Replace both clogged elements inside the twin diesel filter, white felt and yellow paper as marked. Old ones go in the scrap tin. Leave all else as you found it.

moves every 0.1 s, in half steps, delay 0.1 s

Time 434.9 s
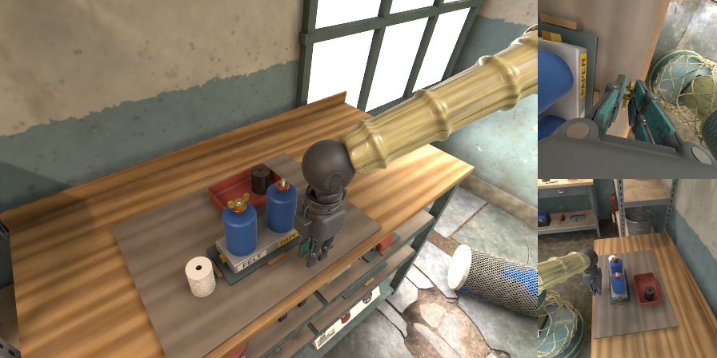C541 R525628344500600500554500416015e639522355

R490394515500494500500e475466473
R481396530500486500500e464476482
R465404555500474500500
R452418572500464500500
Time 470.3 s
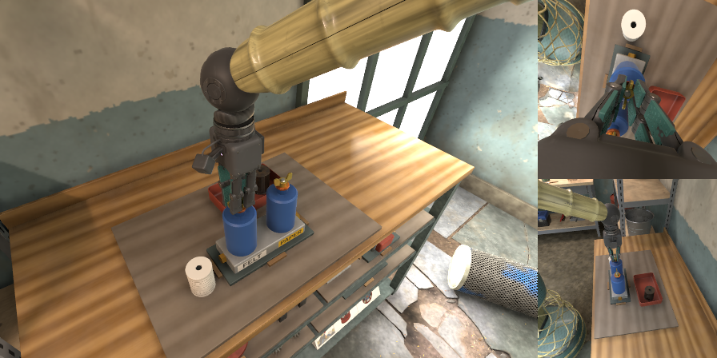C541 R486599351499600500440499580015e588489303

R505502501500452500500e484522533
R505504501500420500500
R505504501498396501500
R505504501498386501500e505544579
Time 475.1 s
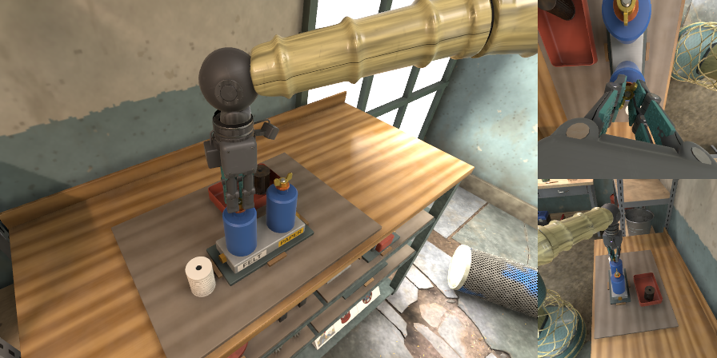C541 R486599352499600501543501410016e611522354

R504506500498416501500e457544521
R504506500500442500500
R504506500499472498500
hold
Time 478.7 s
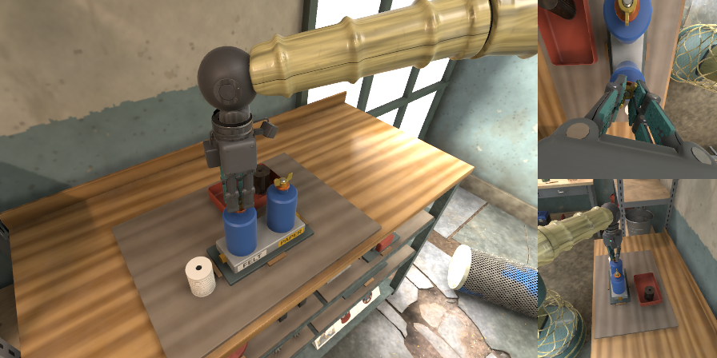C541 R486598351500600501545501411015e611522354

R503508501498416501540e457544521
R504508502498458501500
R504506502498512501500
R503502501500560500500e450472471
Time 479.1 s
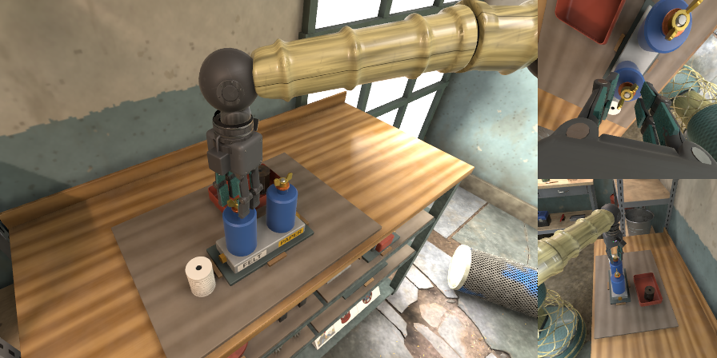C541 R486599352500600500579500438051e612531360

R502500499500594500500
R501500502500608500500e446448448
R504500502499612498500
R504500502499614498500e442448441
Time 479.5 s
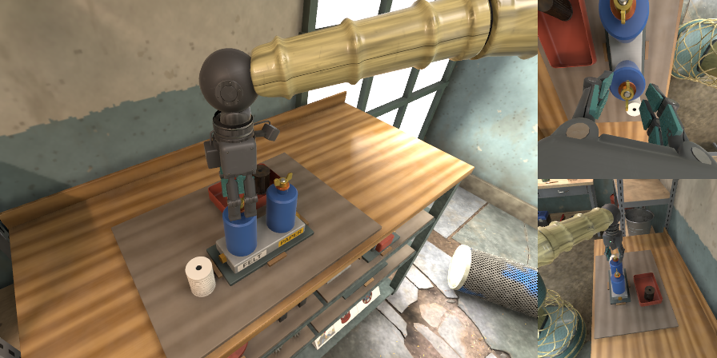C541 R486599351499600500521500402056e611523354

R503498501502616499500e440448438
R503500501502616499500
R504500502500618500500e434446428
R504500502500618500500
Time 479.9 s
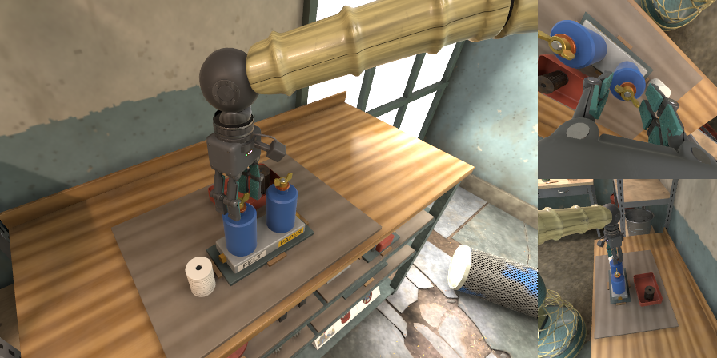C541 R486599351500600500438500421056e608510343

R503500501499618498500e426454418
R503500501499618498500
R501500502500618500500e422462411
R503500501500608500500
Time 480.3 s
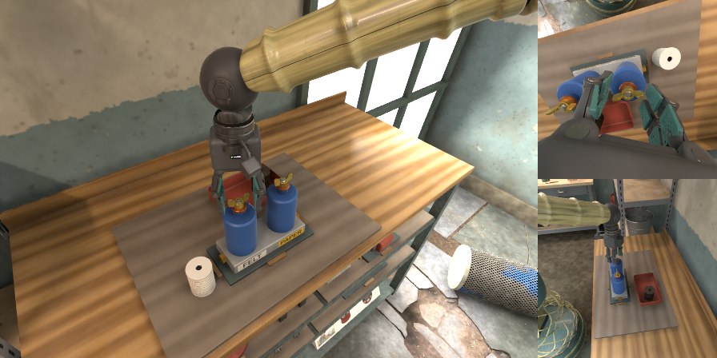C541 R486599351500600500400500499056e602499327

R504500502500588500500e427480427
R504500502500550500460
R504502502500496500460
R504504502500446500460
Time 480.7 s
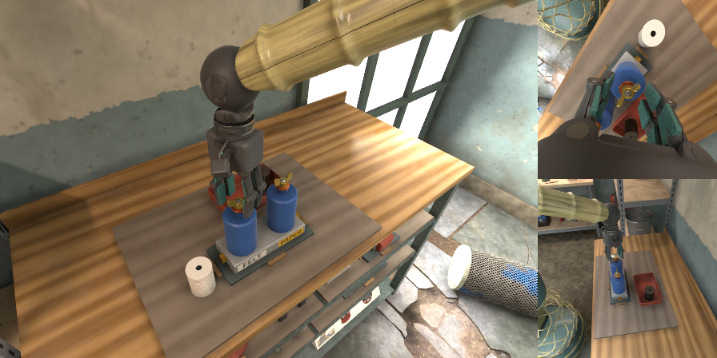C541 R486599351499600500412499548042e596493315

R502504503500408500480e491538559
R504504502500386500500
R504504502500380500500e495554573
R504504502499380503493
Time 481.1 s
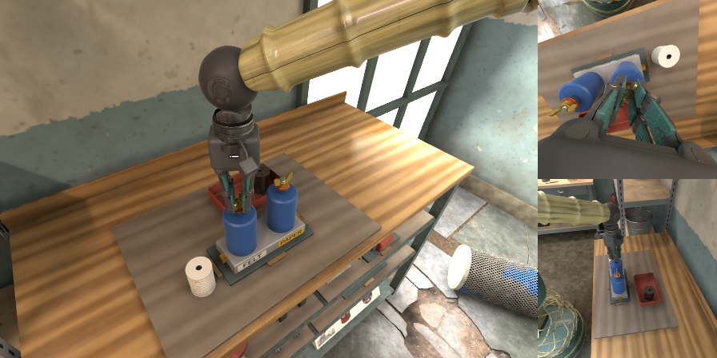C541 R486598351500600500402500481016e601498326

R504506502498380501500e487562568
R504506502498380501500
R503506501498380501500e476564558
R503506501498380501500
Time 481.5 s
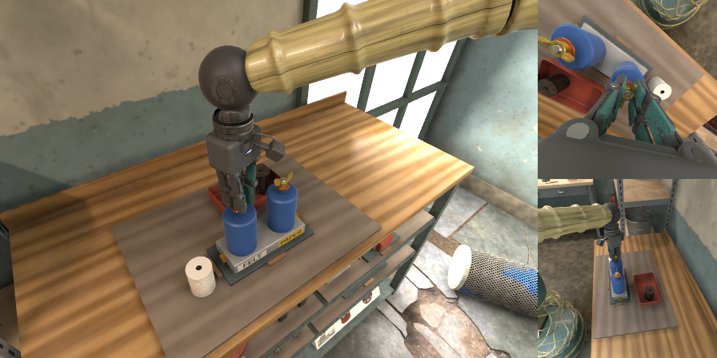C541 R486598351500600500453500412016e608510342

R503506501498382501500e468562547
R503506501499384503500
R503506501498384501500e462560539
R503508501498390501500
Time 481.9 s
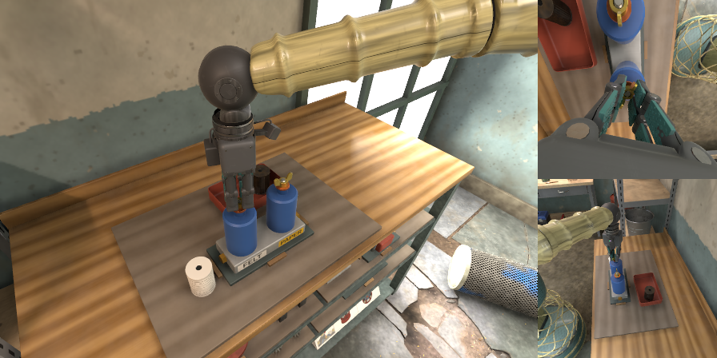C541 R486598351500600501536501407016e611521354

R503508501498408501500e457548526
R503508501498432501500e456536517
R503508501498462501500e454520504
Re453508495
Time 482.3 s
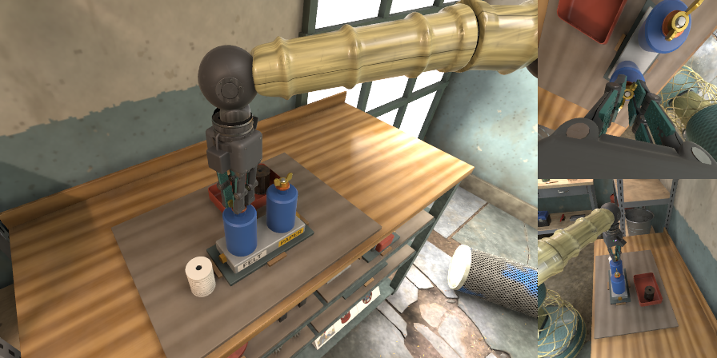C541 R486598352500600500582500443016e612531361

hold
hold
R503502501500500500500
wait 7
R503504501500522500540
R502506503500550500500
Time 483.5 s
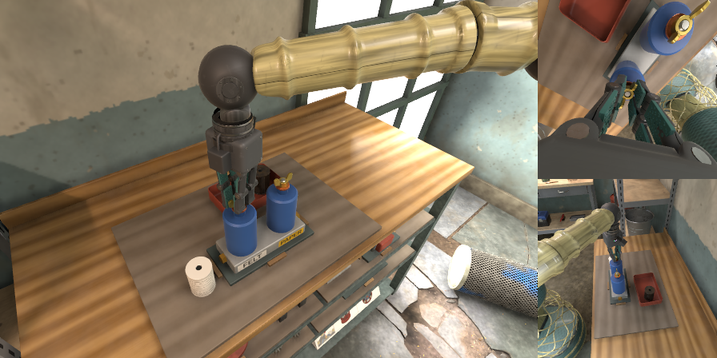C541 R486598352500600500584500445016e612532361

R501506502500580500500e449466465
R503502501500600500500
R504502502499610498500e446448448
R504498502499614498500e444448445
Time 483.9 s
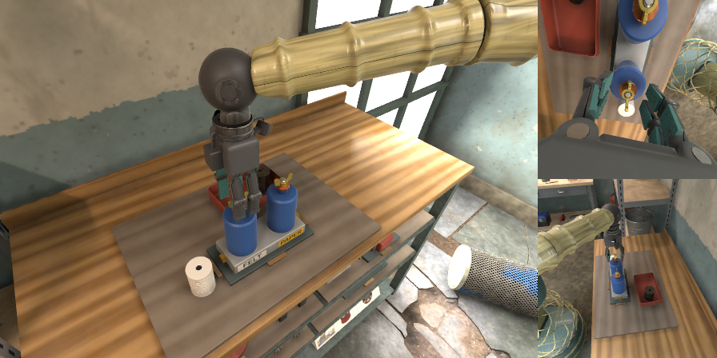C541 R486599352499600500543500410056e612525356

R503500501500616500500
R503500501502616499500e440446434
R503498501501618497500
R504502502499618498500e431450427
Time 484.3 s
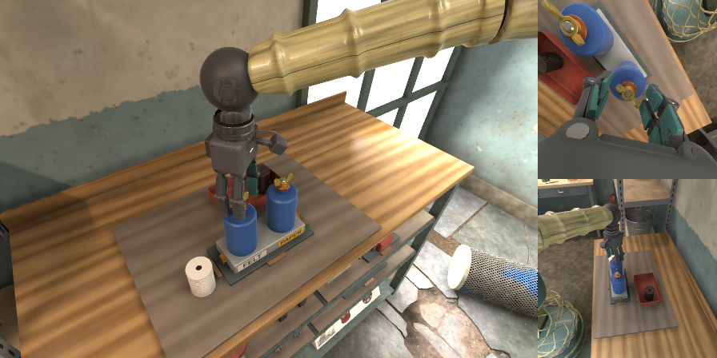C541 R486598351499600500459500409056e609513345

R503500501500618500500
R503500501500618500500e429454419
R503500501500618500500
R504502502500616500500e420464413
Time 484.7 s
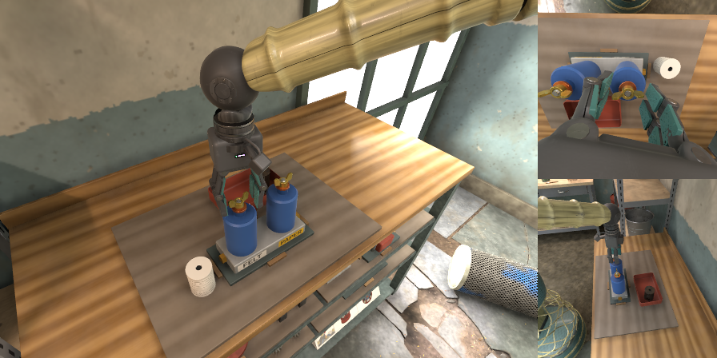C541 R486598351499600500403499475056e603501330

R504500502500600500500
R503500501500578500460
R503502501500528500460e446500472
R503502501500474500460
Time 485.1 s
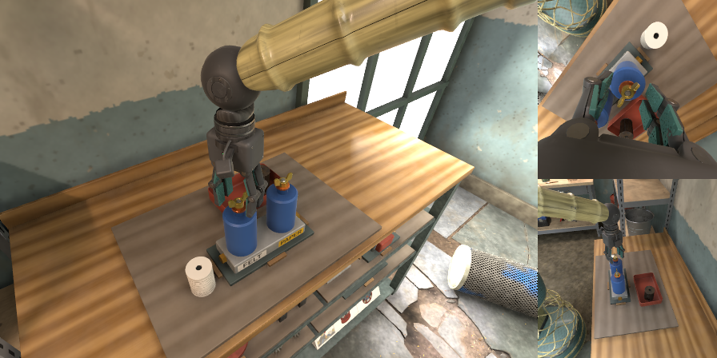C541 R486598351499600500412499547054e596493315

R505502504500428500474
R504504502500398500500e492546565
R504504502500382500500
R504504502500380500500e492558572
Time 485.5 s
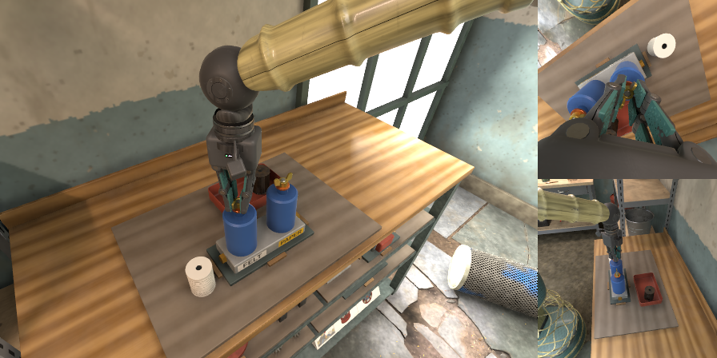C541 R486598351500600500400500506016e600497324

R502504503500380500500
R502504503498380501500
R502506503498378501500e481564562
R502506503499378503500
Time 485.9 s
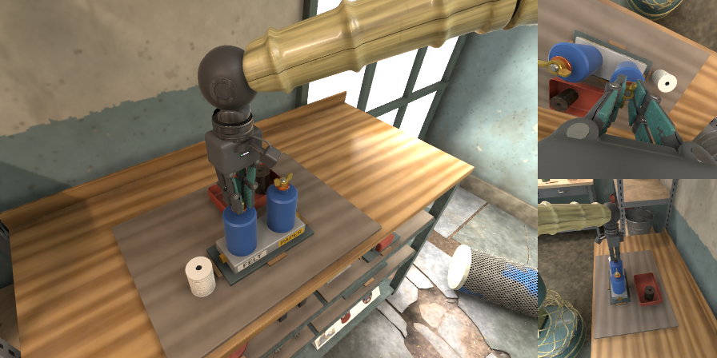C541 R486598351500600501433501426016e607508340

R502506503497382502500e473564553
R502506503498384501500
R502506503498386501500e463560540
R502506503499386503500
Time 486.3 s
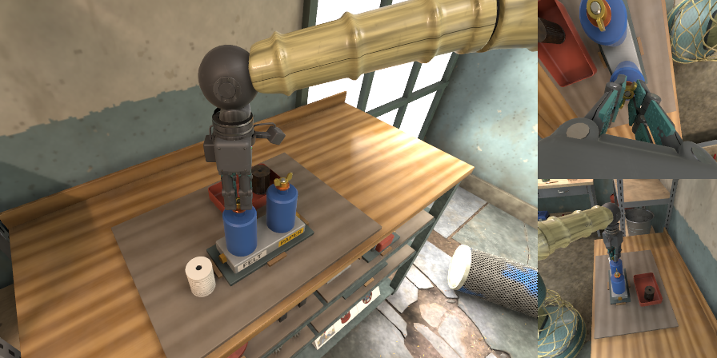C541 R486598351500600500514500401016e611520352

R502506503499396503500e460554531
R502506503499414503540
R502506503498458501500
R502506503500514500500
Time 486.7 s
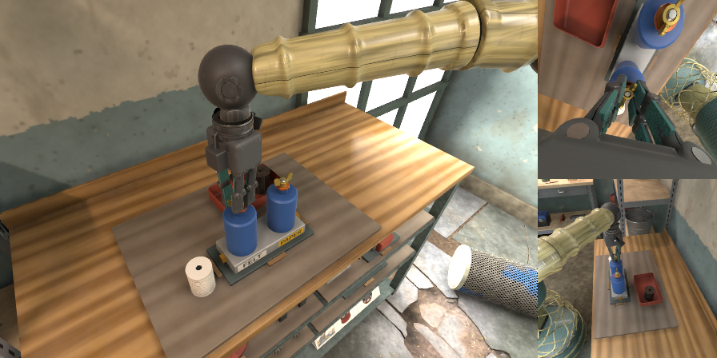C541 R486598352500600500578500437017e612531360

R503502501500560500500e450472471
R503500498500592500500e451460461
R503500501500608500500
R503500501502612499500e444446445
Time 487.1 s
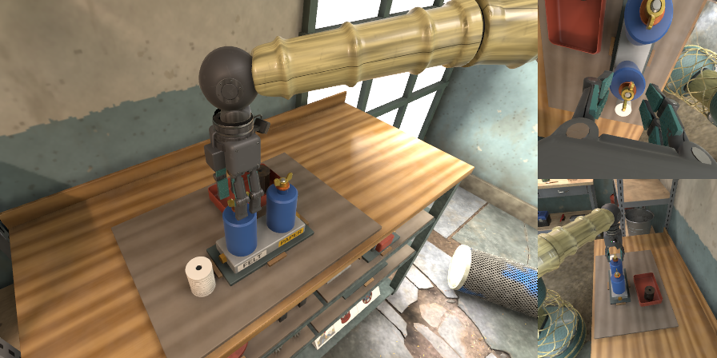C541 R486598352499600500550500414056e612526357

R503498501501614497500
R504500502499616498500e440446438
R504500502500618500500
R503500501500618500500e437448428
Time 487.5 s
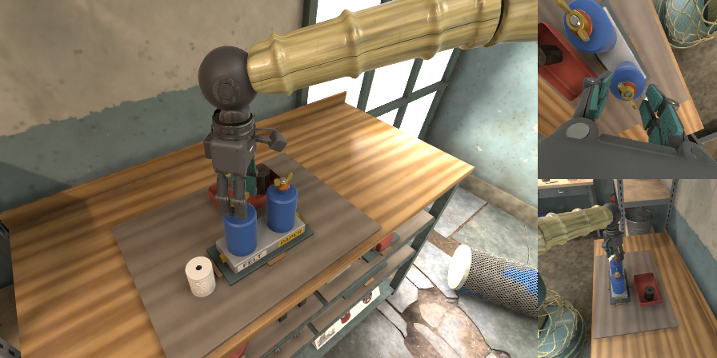C541 R486598351500600500467500405056e609514347

R503500501500618500500
R504502502500618500500e428454422
R503500501499618498500
R503500501499618498500e420462413
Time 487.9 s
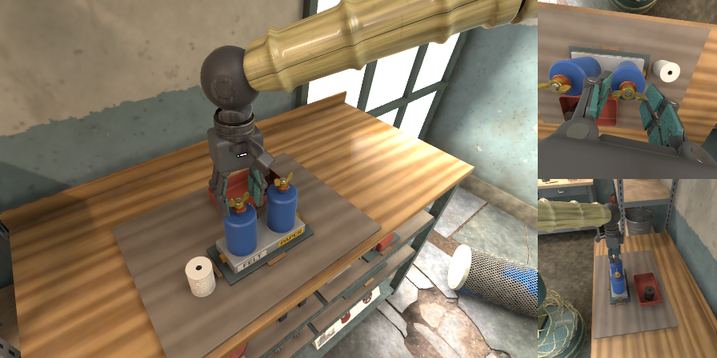C541 R486598351499600500406499466056e605502333

R503500501502608499500
R503500501500588500500e427478427
R504500502500550500460
R505502504500496500460
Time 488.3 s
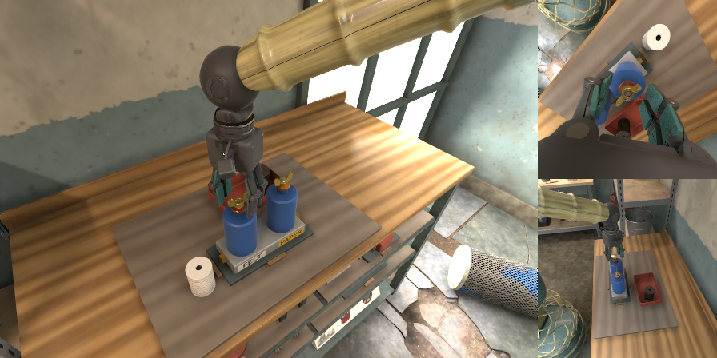C541 R486598351499600500410500543056e597494317

R504504502500446500460e479526531
R501502502500408500500
R502502503500388500500e495550570
R502504503501382502500
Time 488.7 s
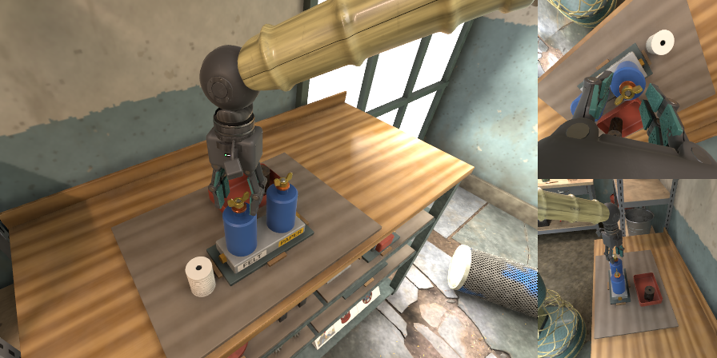C541 R486598351500600500401500513056e600497323

R504504502499382503460e489556567
R504504502500382500490
R502504503500382500483e476560558
R501504502498382501500
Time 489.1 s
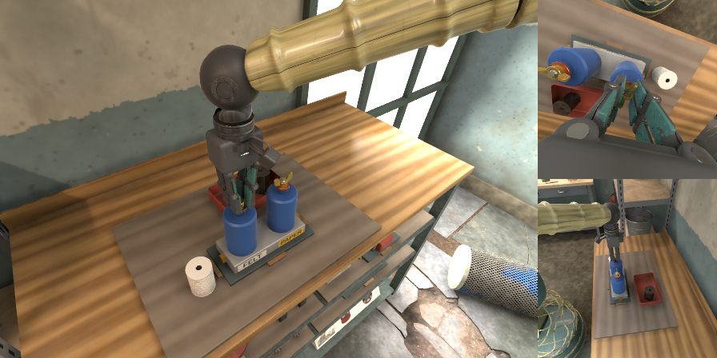C541 R486598351499600500427500431019e607507339

R504504502498384501500e470562548
R504504502501386502500
R502504503499386503500e462556539
R502504503498388501493e460558538
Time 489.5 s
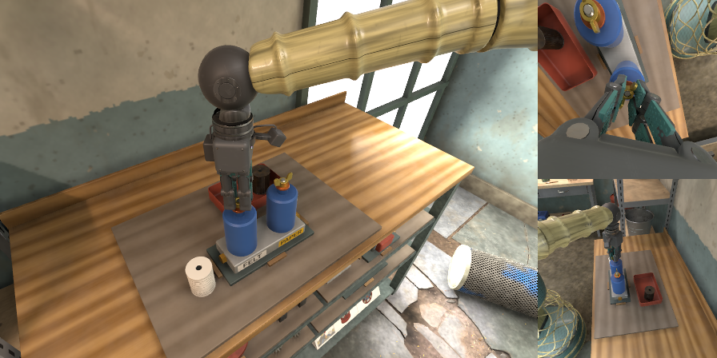C541 R486598351500600500506500400016e611520352

R502504503498392501500
R502504503499408503500e456542519
R502504503501434502500
R502504503501466502500
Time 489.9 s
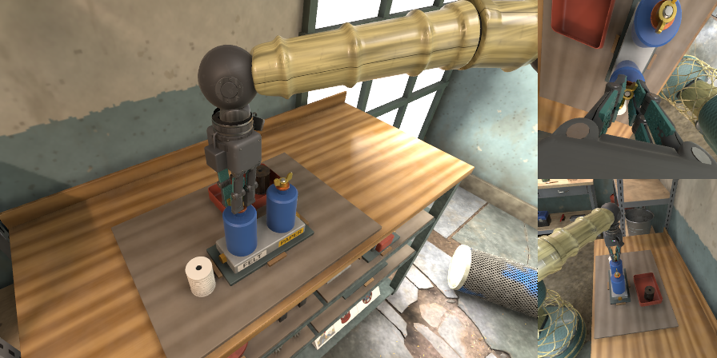C541 R486598351500600500575500434015e612531360

hold
hold
R502504503500524500540e452492486
R504504502500552500500
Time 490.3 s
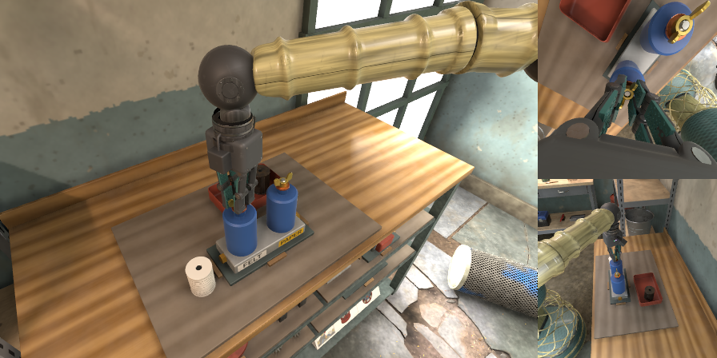C541 R486598351500600500584500446015e612532362

R503504501500582500500e452462463
R502500499500602500500
R502500499500612500500e446446448
R503500501500612500500
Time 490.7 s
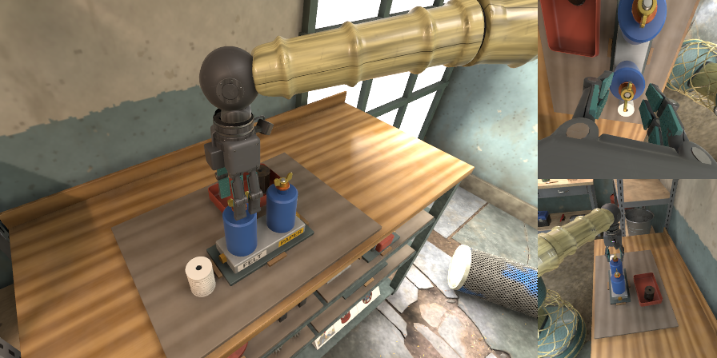C541 R486598352499600500543500410056e612525357

R504500502499614498500e442446441
R504500502499618498500
R503500501502618499500e436446431
R503500501502618499500
